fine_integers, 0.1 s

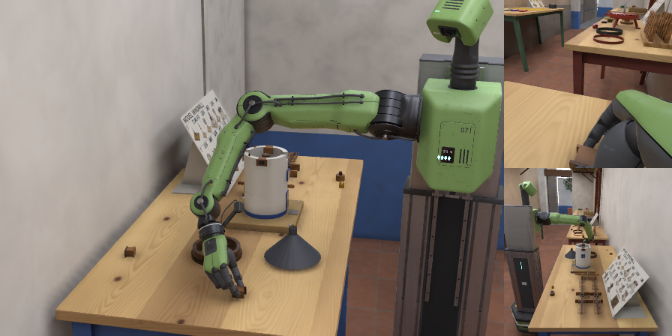R 372 -465 821, -5 50 -87, 99 10 0, 10, tips 15 29 124, 15 64 125, 7 44 67, -10 41 59. Base. Camera 1716 35 1643, -89 -31 -34, -32 95 0
37240,-46503,82090,-18175,-20109,-4878,991,1464,2916,12414,1530,6442,12472,658,4373,6735,-984,4069,5903,0,0,0

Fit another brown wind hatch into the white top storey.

37330,-46589,84020,-18172,-20113,-4878,0,1611,3842,12148,1641,5565,12263,656,4372,6512,-985,4167,5698,3,0,1
